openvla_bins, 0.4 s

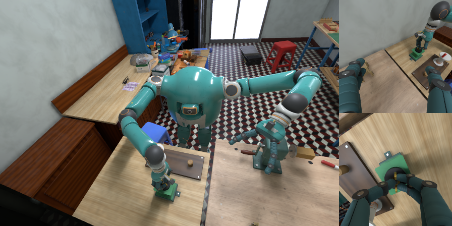R -25 327 730, 13 73 67, -67 57 -48, 1, tips 0 -8 139, 12 9 141, -12 11 142. L 291 152 562, -60 79 12, -55 -52 65, 126, tips 0 75 146, 12 -74 147, -12 -74 147. Base. Camera 830, -12 -72 -68

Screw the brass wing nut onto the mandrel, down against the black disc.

128 127 128 128 128 128 31 128 115 136 128 137 133 128 137 133 128 128 128 128 128 128 255 128 128 128 128 128 128 128 128 128 128 128 128
